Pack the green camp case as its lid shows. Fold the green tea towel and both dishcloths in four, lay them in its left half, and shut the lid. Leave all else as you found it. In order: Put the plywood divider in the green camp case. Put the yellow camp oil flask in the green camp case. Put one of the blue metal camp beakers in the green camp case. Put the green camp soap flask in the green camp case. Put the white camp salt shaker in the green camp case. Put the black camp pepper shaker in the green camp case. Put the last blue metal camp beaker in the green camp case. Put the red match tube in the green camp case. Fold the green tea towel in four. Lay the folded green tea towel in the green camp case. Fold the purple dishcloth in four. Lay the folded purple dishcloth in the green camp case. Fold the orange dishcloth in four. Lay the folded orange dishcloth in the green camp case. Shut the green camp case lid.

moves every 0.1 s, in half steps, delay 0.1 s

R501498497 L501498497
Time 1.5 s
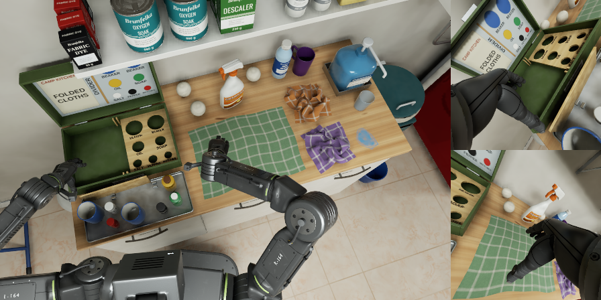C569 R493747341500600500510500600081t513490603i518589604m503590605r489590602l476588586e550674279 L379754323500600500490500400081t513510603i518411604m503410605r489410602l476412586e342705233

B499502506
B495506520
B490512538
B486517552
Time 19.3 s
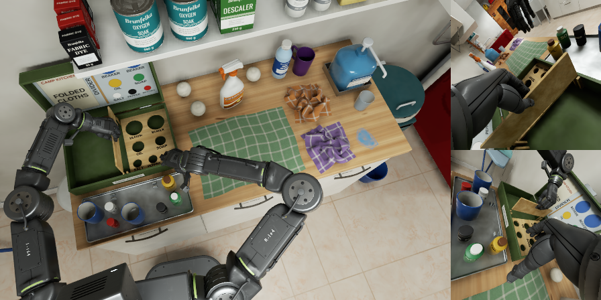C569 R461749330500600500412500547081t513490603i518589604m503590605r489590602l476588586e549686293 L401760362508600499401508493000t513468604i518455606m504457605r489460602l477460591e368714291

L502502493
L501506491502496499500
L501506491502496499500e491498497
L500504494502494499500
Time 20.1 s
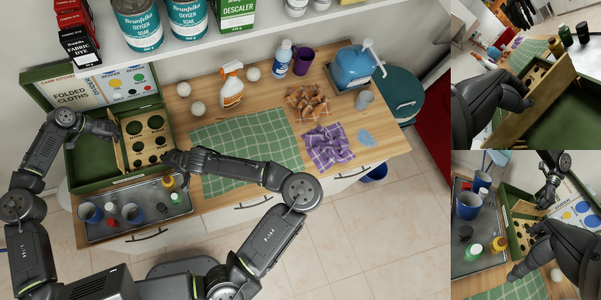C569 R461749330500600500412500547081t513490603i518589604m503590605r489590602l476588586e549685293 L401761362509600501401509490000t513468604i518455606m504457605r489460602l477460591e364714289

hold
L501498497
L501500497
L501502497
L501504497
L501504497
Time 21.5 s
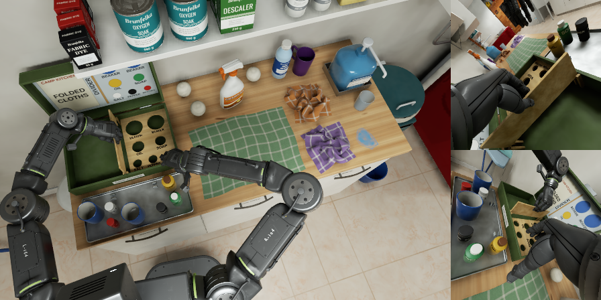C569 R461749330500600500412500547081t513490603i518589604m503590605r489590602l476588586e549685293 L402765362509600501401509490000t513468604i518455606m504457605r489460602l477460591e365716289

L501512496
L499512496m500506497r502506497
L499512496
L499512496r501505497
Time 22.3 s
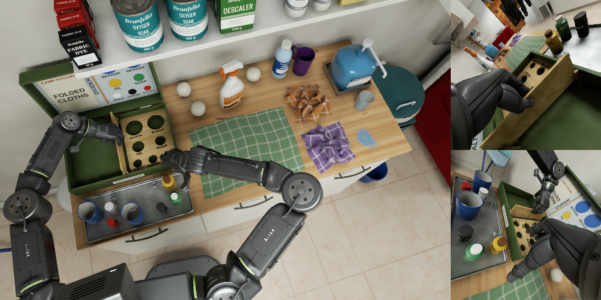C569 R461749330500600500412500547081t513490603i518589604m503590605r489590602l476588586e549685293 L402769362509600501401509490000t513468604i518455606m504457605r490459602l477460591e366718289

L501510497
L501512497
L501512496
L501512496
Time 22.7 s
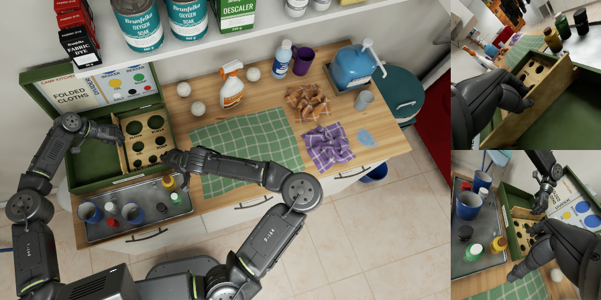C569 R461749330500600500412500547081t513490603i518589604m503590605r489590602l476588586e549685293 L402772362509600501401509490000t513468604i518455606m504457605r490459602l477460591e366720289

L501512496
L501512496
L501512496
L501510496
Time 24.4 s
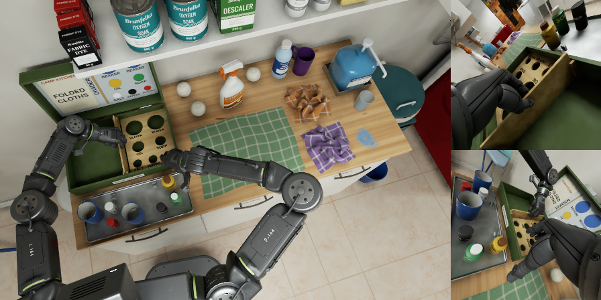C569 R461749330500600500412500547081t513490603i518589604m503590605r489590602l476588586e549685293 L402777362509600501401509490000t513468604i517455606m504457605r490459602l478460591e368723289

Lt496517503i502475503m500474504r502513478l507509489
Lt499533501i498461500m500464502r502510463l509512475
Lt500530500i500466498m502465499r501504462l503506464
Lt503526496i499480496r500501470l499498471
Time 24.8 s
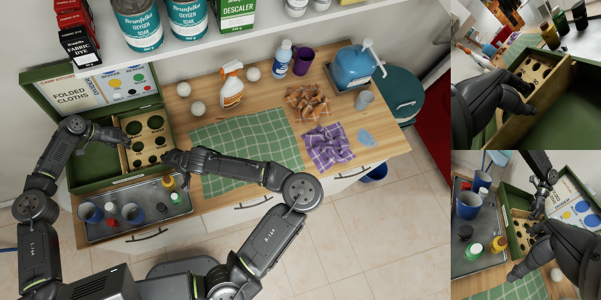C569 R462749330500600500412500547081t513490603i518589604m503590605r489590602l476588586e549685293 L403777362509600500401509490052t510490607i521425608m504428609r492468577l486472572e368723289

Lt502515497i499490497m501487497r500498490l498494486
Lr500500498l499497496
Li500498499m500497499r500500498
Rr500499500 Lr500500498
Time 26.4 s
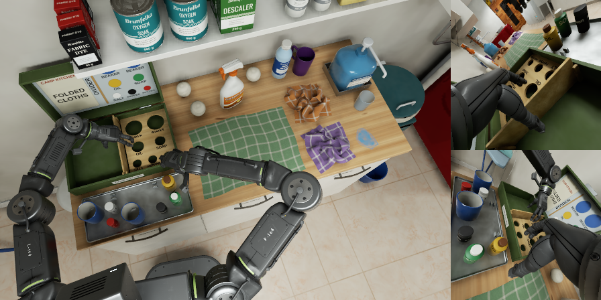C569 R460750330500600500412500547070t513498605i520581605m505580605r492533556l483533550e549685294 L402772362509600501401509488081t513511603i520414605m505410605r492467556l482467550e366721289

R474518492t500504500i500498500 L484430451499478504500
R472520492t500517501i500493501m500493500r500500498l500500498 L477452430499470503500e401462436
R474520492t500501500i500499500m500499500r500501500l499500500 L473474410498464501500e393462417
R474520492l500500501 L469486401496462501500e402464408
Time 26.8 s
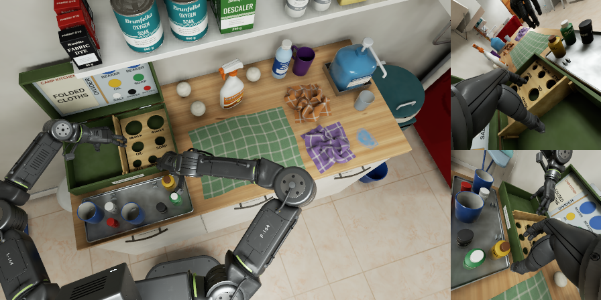C569 R456753329500600500412500547054t513508605i520575606m505574605r492533555l482533549e545685297 L399761354505600502404506474081t513511603i520414605m505410605r492467556l482467550e352714281

R476520491r500500501l500500501 L469492394496460501500
R479520492 L469494394496460501500
R484520495 L469494392496460501500
R488520496 L469494394496460501500
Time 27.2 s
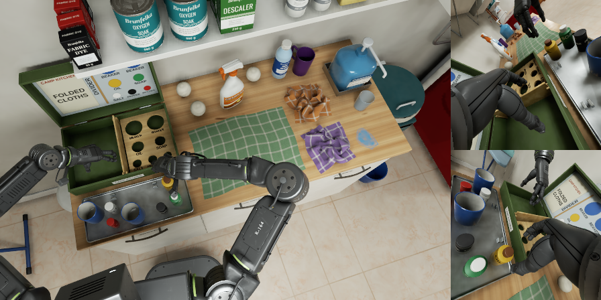C569 R452757328500600500412500547062t513502605i520577605m505576605r492534556l482533550e541686300 L393760336504600502413504451081t513511603i520414605m505410605r492467556l482467550e335708264

R491518497 L469494394497460503500
R492518496 L468494395497460503500
R497518497 L468494395497462503500
R499516498 L468494397497462503500
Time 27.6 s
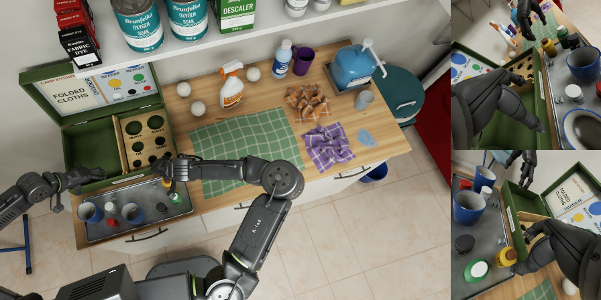C569 R450760327500600500412500547062t513502605i520577605m505576605r492534556l482533550e539688302 L387759317502600502427503431081t513511603i520414605m505410605r492467556l482467550e326706245

R501518497 L471500406497462503500
R501518497e494506506 L476508421497464503500
R502518499e489502506 L484520446498470501500
R502514499e493504504 L492532469498478501500
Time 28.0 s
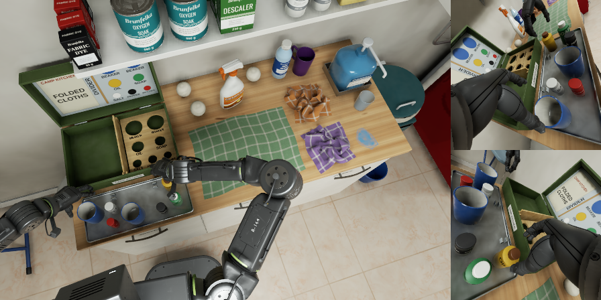C569 R450764327500600500412500547062t513502605i520577605m505576605r492534556l482533550e538689303 L382759302500600501444501417081t513511603i520414605m505410605r492467556l482467550e322708226

R502512499 L498534486498484501500
R502508499 L500530494498490501500
hold
L501506497500498500500
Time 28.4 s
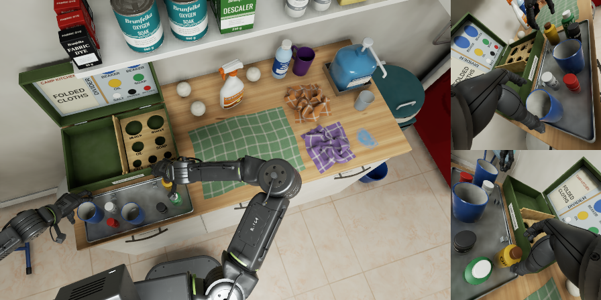C569 R450766328500600500412500547062t513502605i520577605m505576605r492534556l482533550e537690304 L382765299501600500453500412081t513511603i520414605m505410605r492467556l482467550e321710223

hold
L501500497
R501500497
hold
R501506497 L502504499
R501514497 L502512499
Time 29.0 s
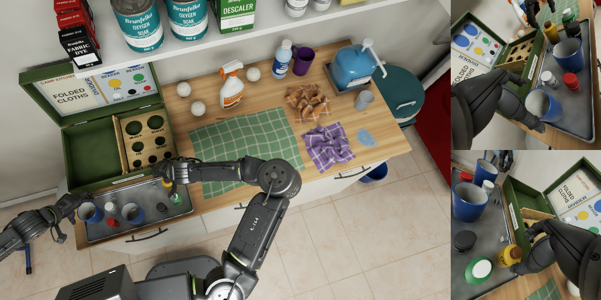C569 R450766328500600500412500547062t513502605i520577605m505576605r492534556l482533550e537690304 L382765299501600500453500412081t513511603i520414605m505410605r492467556l482467550e321710223

R501524497 L502522499
R502530499 L501528497501500502500
R504534499 L501532497
R504534499 L502532499
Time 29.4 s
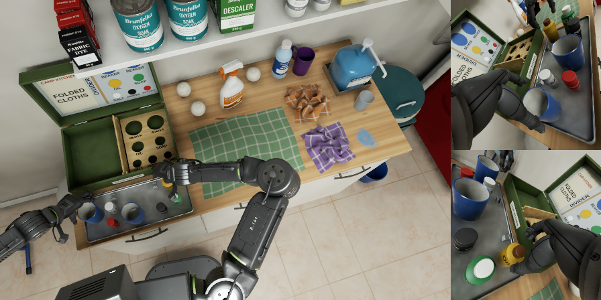C569 R450770328500600500412500547062t513502605i520577605m505576605r492534556l482533550e537693305 L382769299500600500453500412081t513511603i520414605m505410605r492467556l482467550e321711224

R503534497 L502530499
R501530497 L502526499
R502522499 L502520499
R502516499 L500516500
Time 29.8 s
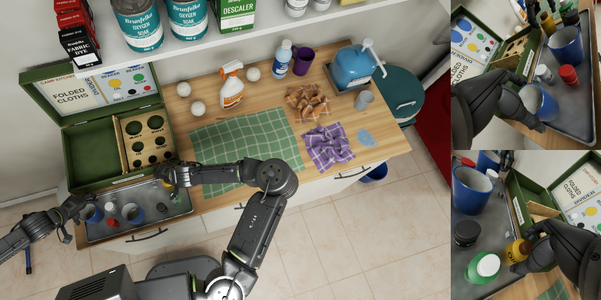C569 R450776328500600500412500547062t513502605i520577605m505576605r492534556l482533550e537698306 L382774299500600500453500412081t513511603i520414605m505410605r492467556l482467550e322712225

hold
R501504497
hold
hold
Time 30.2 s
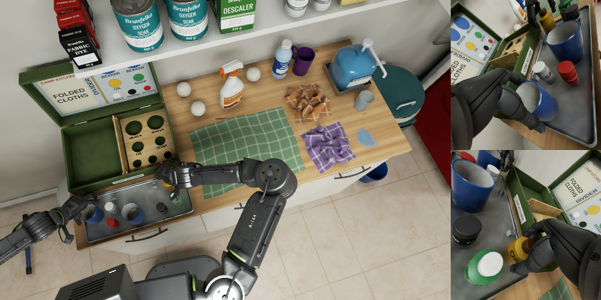C569 R450778328500600500412500547062t513502605i520577605m505576605r492534556l482533550e536699306 L381777300500600500453500412081t513511603i520414605m505410605r492467556l482467550e322713226

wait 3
L504500499
R504498499
hold
L502498499
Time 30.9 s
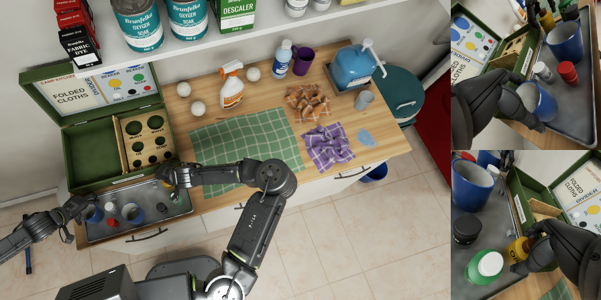C569 R450778328500600500412500547062t513502605i520577605m505576605r492534556l482533550e536699306 L382777300500600500453500412081t513511603i520414605m505410605r492467556l482467550e322713226

R501500497 Le498492507
hold
Rt500501500i500498500m500498500 Lt500493501i500501500m500502500
Rt500504500i500495500m500495500 Lt500491501i500503500m500505500
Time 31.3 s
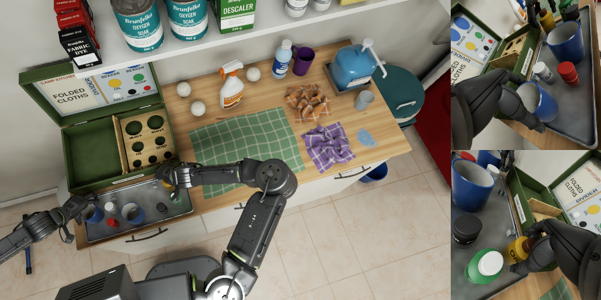C569 R450778328500600500412500547062t513502605i520577605m505576605r492534556l482533550e537699306 L382777300500600500453500412081t513510603i520415605m505410605r492467556l482467550e322712226

Lt500492501i500502500m500505500
Rt500504500i500495500m500495500 Lt500494500i500498499m500505500
Rt500504500i500495500m500495500 Lt500500501i500494498m500505500
Rt500504500i500495500m500495500 Lm500505500
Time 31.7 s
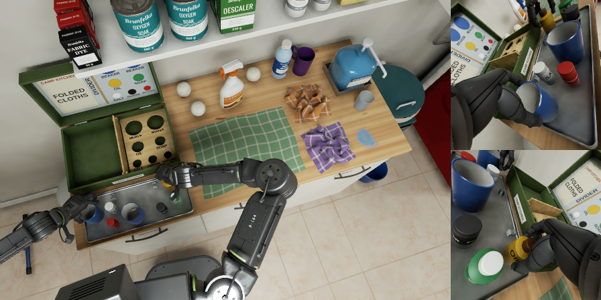C569 R450778328500600500412500547052t513506605i520571605m505570605r492534556l482533550e537699306 L382777300500600500453500412072t513502604i519419607m505417605r492467556l482467550e322712226

Rt500504500i500495500m500495500 Lm500505500
Rt500504500i500495500m500495500 Lt500501500m500505500
Rt500504500i500495500m500495500 Lm500505500
Rt500501500i501500500m500499500 Lt500501500m500505500
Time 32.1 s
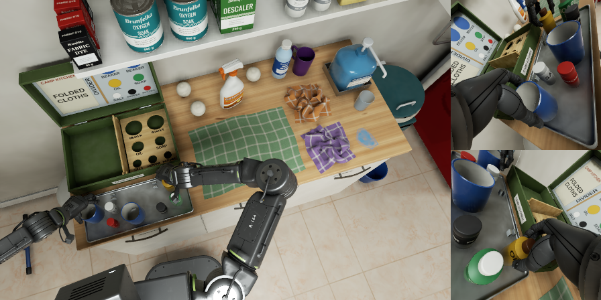C569 R450778328500600500412500547043t513510605i520565605m505565605r492534556l482533550e537699306 L382777300500600500453500412073t513505605i519416606m505423605r492467556l482467550e322712226

Rt500510499i500497499m500497499r500500499l500500499 Lm500505500
Rt501519497i499492499m500493498r500500497l501500498 Lt500497501i501497499m500501500
Rt502525495i499488498m500489497 Lt500486502i500502500m500505499r500499498l500500498
Rm500488496l501500498 Lt501476502i500507502m500509499r500500497
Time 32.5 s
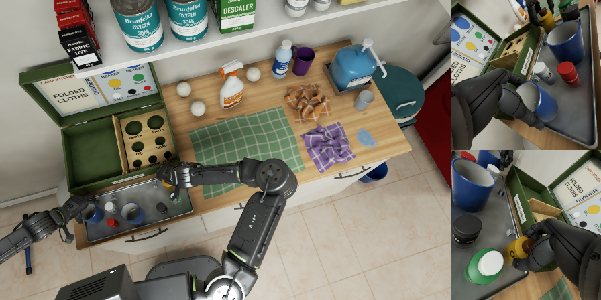C569 R450778328500600500412500547040t513512605i520565605m505564605r492534554l482533549e537699306 L382776300500600500453500412073t513506605i520416606m505425605r492467556l482467550e322712226

Rt502525494i499486497m500486496r500500498l501500498 Lt501474501i500509502m500512498
Rr500500498 Li500509502m500513498r500500498l501500498
Rr500500498l500500498 Lt500480500m500515497r500500498
Li499509501m500515498r500500498l501500498
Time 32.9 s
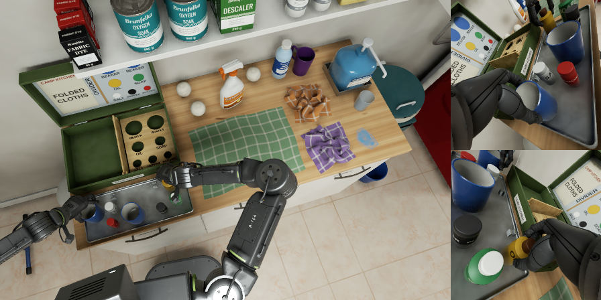C569 R450778328500600500412500547039t513512605i521564605m505564605r492534552l483533547e537699306 L382776300500600500453500412064t513499606i520419607m505425605r492467553l483467548e322712226

Rr500500498l500500498 Lr500500498l500500498
hold
Rr500500498l500501498 Lt499480500i499504501r500500498l500500498
hold
R501496497 Lr500499498l500499498
R501478497t503525494r500501499l500501499 L501486497i500508501
R501454497e499460492 L501472497498500501500
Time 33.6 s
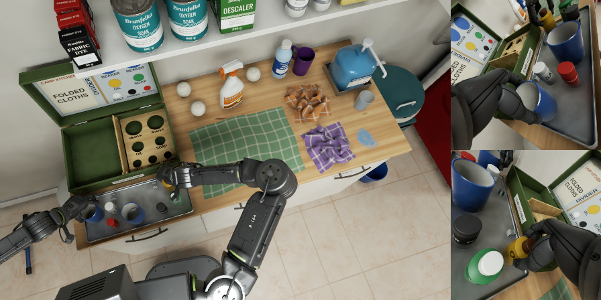C569 R450778328500600500412500547039t513512605i521564605m505564605r492533549l482534544e537699306 L382776300500600500453500412064t513499606i519419607m505425605r492467549l482467544e322712226

R498426501502502499500 L501452497
R494406506 L502438499i499505501r499499499l500499499
R478406524500508500500r499501499l500501500 L502432506
R460420545500514500500 L501432515500502500500
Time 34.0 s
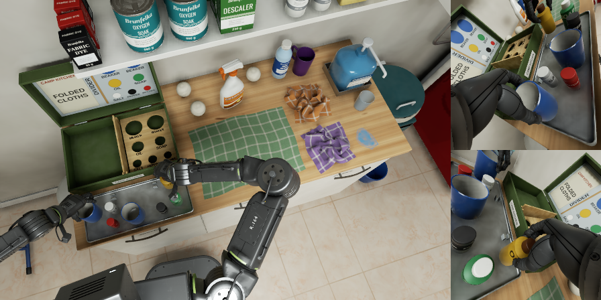C569 R450767328500600501412500547039t514512605i521564605m505563605r492534548l482534543e537691304 L382770300500600500453499412063t513498606i520422607m505425605r492466548l482466543e322711225

R443450565500520500500 L499438528500504500500
R433474577500524500500e417486529 L496444539500506500500t500481500r500499499
R428490581500528500500e409500532 L494448546500506500500
R428496581501530502500e404506529 L495452550500506500500
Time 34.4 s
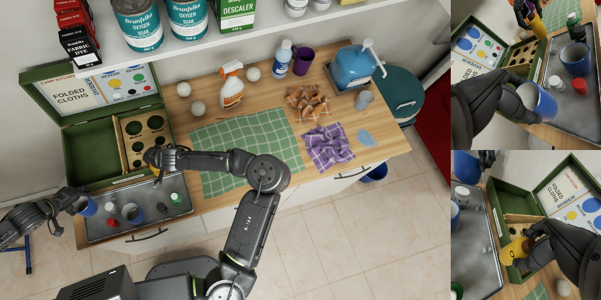C569 R441757338501600500417500556039t514512605i521564605m505563605r491535547l482535543e528685306 L381759304500600499451499413064t513499605i520420607m505425605r491465547l482465543e322708227

R428498581503530501500e403514526 L497464554
R429498580503528501500e400520522 L497474560502504499500
R428500581503528501500e397528519 L496486564502504499500
R429504578503528501500e400542516 L495492567
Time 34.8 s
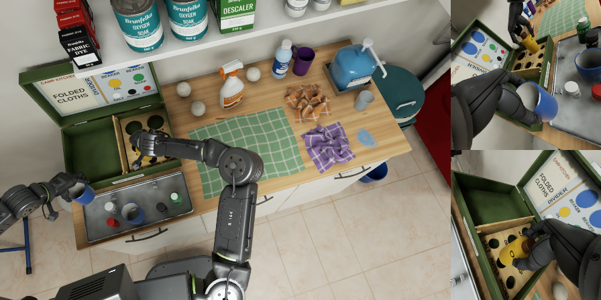C569 R428756353501600499428501570039t514512605i521564605m505563605r491535547l482535543e511687311 L380752314500600499449499414064t513499605i520420607m505426605r491464547l482465542e323704235

R445518562503522501500e421556515 L497494566501502502500
R465536541503516501500 L497496566501502502500
R485546520 L499494561
R496546508 L499496555502502499500
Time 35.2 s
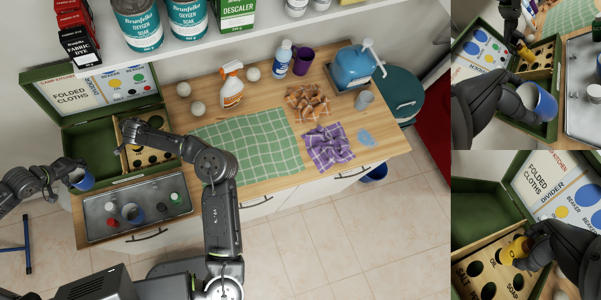C569 R417759365501600499439501579039t514512605i521564605m505563605r491535547l482535543e497694313 L378751326500600499447499415064t513499605i520420607m505426605r491464547l482465542e326702245

R503536501 L499496540502502499500
R503528497 L499496530e513494527
L501496516
hold
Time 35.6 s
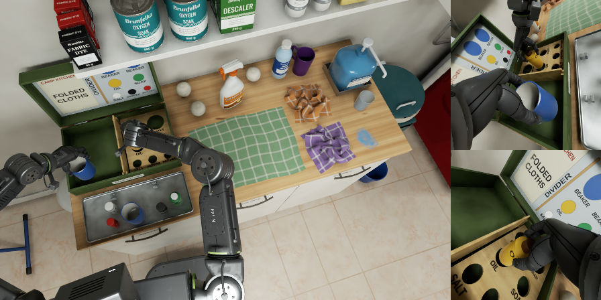C569 R416766366500600500440500580039t514512605i521564605m505563605r491535547l482535543e494699314 L378751335500600499446499416064t513499605i520420607m505426605r491464547l482465542e329702251

R503500497 L502498499
hold
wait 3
R503500497
R505502496503500501500
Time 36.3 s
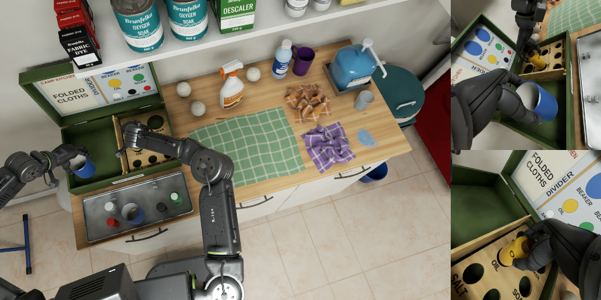C569 R416768366500600500440500580039t514512605i521564605m505563605r491535547l482535543e494700314 L378751336500600500446500416064t513499605i520420607m505426605r491464547l482465542e329701252

R505504496503500503500
R506506498
R506508498
R504510499
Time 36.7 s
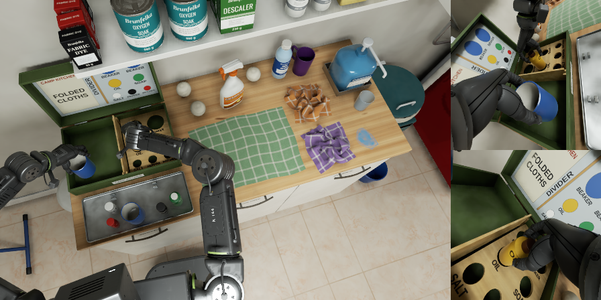C569 R416769366499600502440498580039t514512605i521564605m505563605r491535547l482535543e495700314 L378751336500600500446500416064t513499605i520420607m505426605r491464547l482465542e329701252

R503510497
R501510497e499520503
R503510497e503526503
R503512497
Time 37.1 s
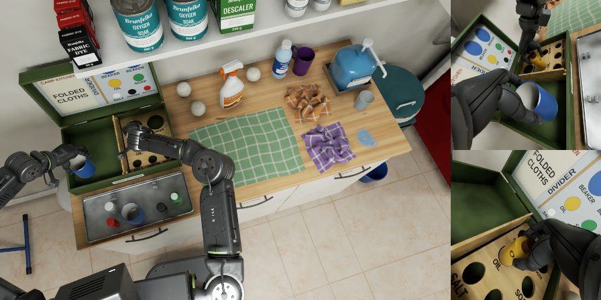C569 R416771366499600502440498580039t514512605i521564605m505563605r491535547l482535543e495702314 L378751336500600500446500416064t513499605i520420607m505426605r491464547l482465542e329701252

R503512497
R503512497
R503510497
R503510497
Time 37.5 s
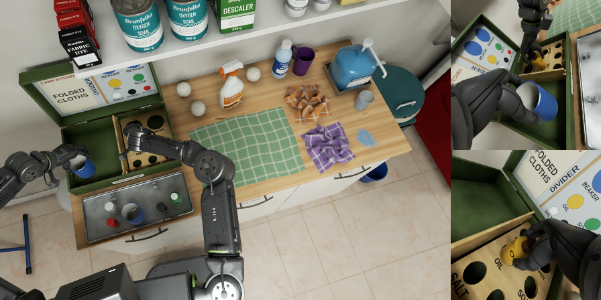C569 R416773366499600502440498580039t514512605i521564605m505563605r491535547l482535543e496705315 L378751336500600500446500416064t513499605i520420607m505426605r491464547l482465542e329701252

R503510497
R503512497
R503512497
R501510497t501526494i497486497m500488496r500501500
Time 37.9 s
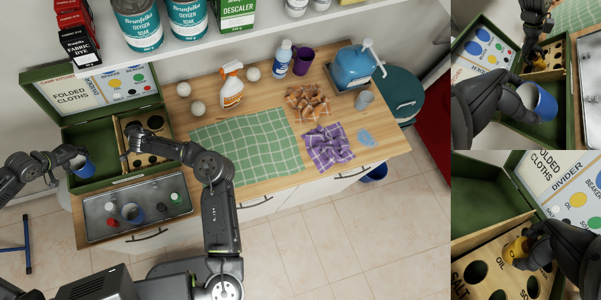C569 R416775366499600502440498580039t514512605i521564605m505563605r491535547l482535543e495706315 L378751336500600500446500416064t513499605i520420607m505426605r491464547l482465542e329701252

R501508497
R501506497
R503506497
R503498497
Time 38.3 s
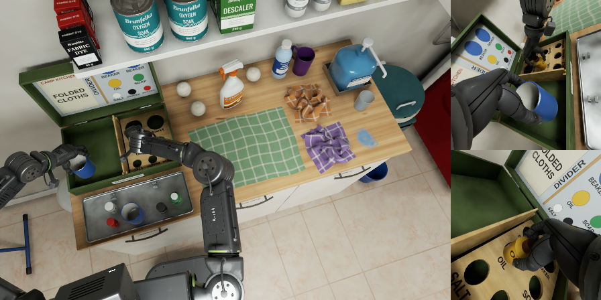C569 R416777366499600502440498580039t513512605i519564605m505564605r491536547l482535543e495707315 L378751336500600500446500416064t513499605i520420607m505426605r491464547l482465542e329701252

hold
hold
hold
hold
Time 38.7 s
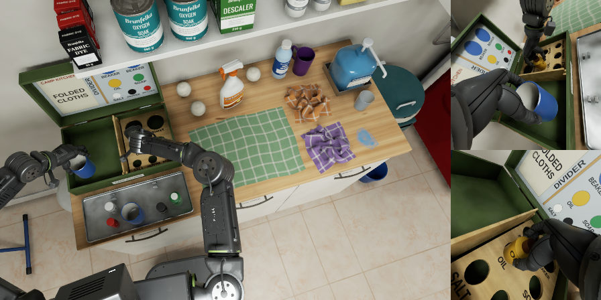C569 R416777366499600502440498580039t513512605i519564605m505564605r491536547l482535543e495707315 L378751336500600500446500416064t513499605i520420607m505426605r491464547l482465542e329701252

hold
Rt501517497i499491499m500492498
Rt500504500i500498500m500498500
Rt500499500i500501500m500501500
Rt500499500i500501500m500501500
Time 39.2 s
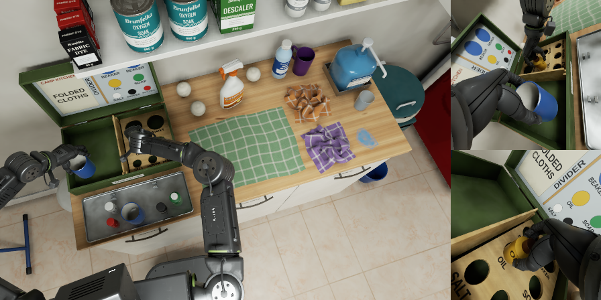C569 R416777366499600502440498580041t513511605i520565605m505564605r491536547l482535543e495707315 L378751336500600500446500416064t513499605i520420607m505426605r491464547l482465542e329701252

Rt500498500i500502500m500502500
Rt500498500i500502500m500502500
Rt500494500i500507500m500507500r500500501l500500501
Rt500493500i500509500m500509500r500499504l500498504
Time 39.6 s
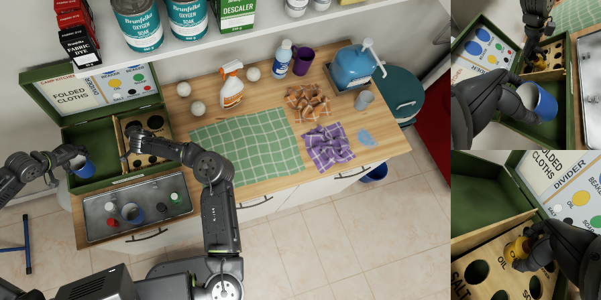C569 R416777366499600502440498580046t513509605i520567605m505567605r491536547l482535543e495707315 L378751336500600500446500416064t513499605i520420607m505426605r491464547l482465542e329701252

Ri500507500r500499503l500499503
Rt500498500r500499505l501498504
Rr500499504l501499503
Rr500499504 Lt499480501i500505501m500514499
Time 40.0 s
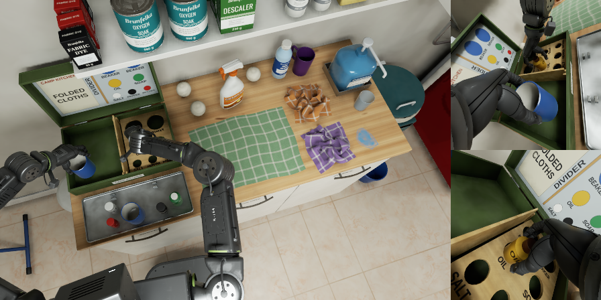C569 R416777366499600502440498580060t513503605i520575605m505575605r492534552l482533547e495707315 L378751336500600500446500416064t513499605i520420607m505426605r491464547l482465542e329701252

Rr500500502
Rl500500501
Rr500500501l500500501
hold
R504492499 L503498501
R504476499t500507500i500497500m500496499r500500499 L500496513500498500500
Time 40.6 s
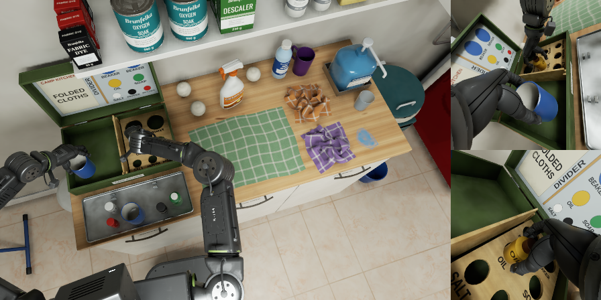C569 R416777366499600502440498580060t513503605i520575605m505575605r492534555l482533550e495707315 L378751336500600500446500416064t512499606i520420607m505425606r491464547l482465542e329701252

R503454497t500502500i500498500m500498500r500499500 L496496527
R504434494497500499500t500508500i500496500m500496500r500500499 L492496540500496500500
R511424490497496499500t500498500i500501500m500501501r500500501 L491496549501494502500
R529434474497488499500i500501500m500501500 L490496554503492501500t501481500i498506501m500515497
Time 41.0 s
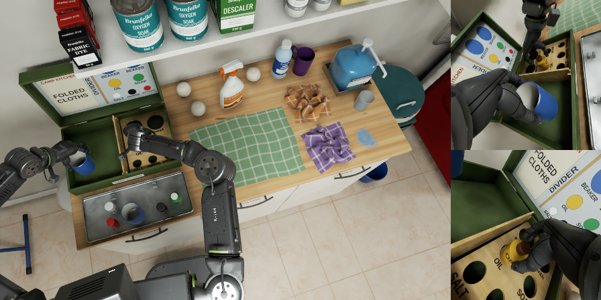C569 R417771366499600501440498580053t513507605i520573605m505573605r492533555l482533550e496704315 L377751340500600499447500415064t512499606i520420607m505425606r491464547l482465542e330701255

R549452457499478498500e566464495 L489496556
R563470443499472498500e582470492 L489496556502494499500
R569478440498470501500e587478488 L494494559502492499500
R570484437498470501500 L502496565501488502500
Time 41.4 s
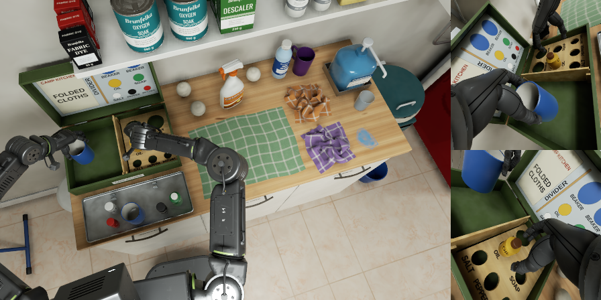C569 R423761360500600501432499573056t513505605i520574605m505573605r492534556l482533550e507697314 L374751350500600500450500413063t513499605i519421607m505426606r491464547l482465542e334702262

R570486437498470501500 L514496575501486502500
R571486435498470501500 L533498586501482502500e569496574
R571486435498468501500 L551498593503478501500e583496580
R568488431499470498500 L565498590503476501500e595498583
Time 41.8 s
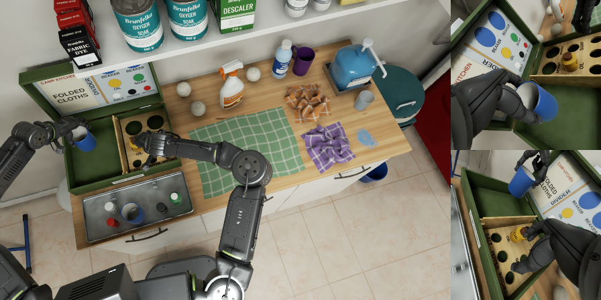C569 R435758349499600501420499560056t513505605i520574605m505574605r492534556l482533550e523695311 L376750364500600499457499410063t513499605i519421607m505426606r491464547l482465542e343702272

R562494427499472498500 L577500582503476501500e601504576
R554498421497474499500 L591500565503480501500e600502566
R547504417498478501500 L602502549503484501500e595502553
R541506415498480501500 L607502538503488501500e598500550
